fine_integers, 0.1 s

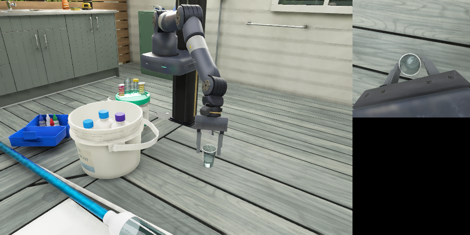R 514 550 59, 36 18 -91, 45 -89 1, 60. Camera 1178 876 527, -74 -52 -43, -58 81 2
51381,55026,5871,-29059,-7003,-6178,5996

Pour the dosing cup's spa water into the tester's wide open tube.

51366,55043,5882,-29056,-7003,-6179,5996
